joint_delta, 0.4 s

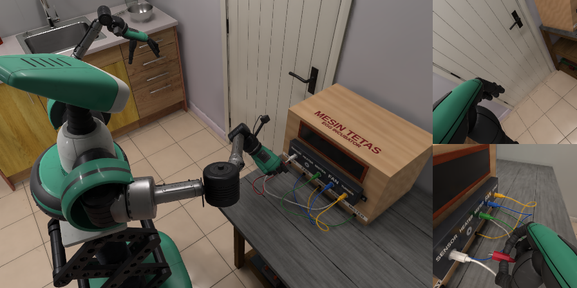R joints 97 19 -108 78 -132 88 -20, 653 -125 122, 52 8 -85, 14 -99 -1, 3, tips 18 34 106, 19 59 108, 7 45 63, -10 42 56, -22 41 51. L joints -32 70 85 120 90 -98 10, 346 465 382, 0 0 -100, -100 0 0, 96, tips 15 12 123, 21 -106 124, 4 -106 125, -13 -107 122, -28 -104 102. Torso joints 221. Base. Camera 128 -778 1043, 28 66 -69, 90 -43 -5

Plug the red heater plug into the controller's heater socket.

R470470496335497397415497t501509496i501490495r499501499l500500500 B500500500
